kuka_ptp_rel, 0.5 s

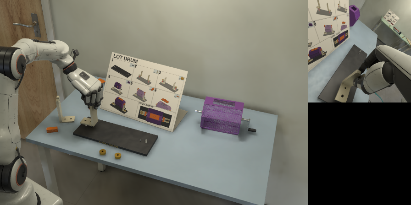R joints -26 21 96 -64 90 91, 603 112 153, 0 0 -100, 21 -98 0, 0, tips 21 52 176, 24 80 178, 9 64 89, -14 60 80, -31 60 72. Torso joints 414. Base. Camera -356 -853 1116, 68 45 -58, 56 -83 1

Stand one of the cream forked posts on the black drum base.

PTP_REL {A1 -0.02, A2 0.91, A3 -0.72, A4 0.10, A5 1.53, A6 1.33}
